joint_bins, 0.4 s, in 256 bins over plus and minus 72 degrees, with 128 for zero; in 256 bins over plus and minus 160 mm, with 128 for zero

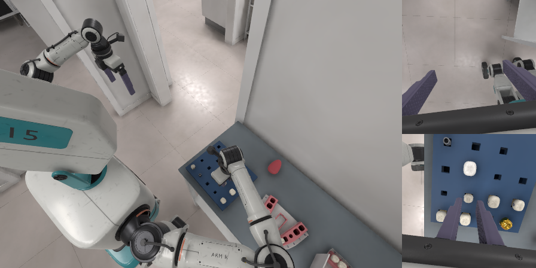R joints 99 65 -98 122 -86 87 -22, 378 -271 940, 0 1 -100, 98 -20 -1, 27. L joints 125 61 -94 101 112 -113 43, 400 330 1145, 0 0 -100, 0 -100 0, 128. Torso joints 364. Base. Camera 131 -388 1786, 37 35 -86, 62 -78 -5

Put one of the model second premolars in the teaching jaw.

126 127 120 129 122 121 130 54 128 128 128 128 128 128 128 255 128 128 128 128
